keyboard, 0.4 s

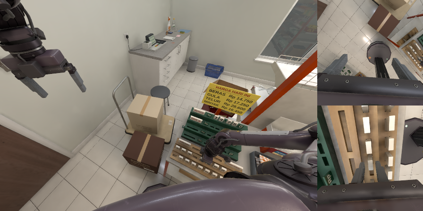R 296 756 208, 0 100 0, -46 0 -89, 26. L -321 232 275, 0 100 0, 97 0 24, 110. Base. Head -14 48. Camera 827, 0 74 67, 100 0 0

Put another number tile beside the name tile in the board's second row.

R> f12 s1
